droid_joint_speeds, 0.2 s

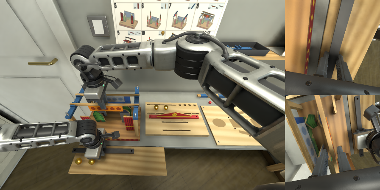R joints 89 -9 -98 67 -88 82 -6, 429 118 223, 0 0 -100, -99 13 0, 22. L joints 60 44 -104 115 53 -69 -17, 303 156 34, 0 0 -100, -99 13 0, 19. Torso joints 480. Base. Head -7 47. Camera 119 -10 593, 68 -8 -73, -12 -99 0

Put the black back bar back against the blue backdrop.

[0.02, 0.02, 0.02, 0.03, 0.01, 0.02, 0.01, 0.80, 0.00, 0.00, 0.00, 0.00, 0.00, 0.00, 0.00, 0.90, 0.000, 0.000, 0.000, 0.00, 0.00, 0.00]
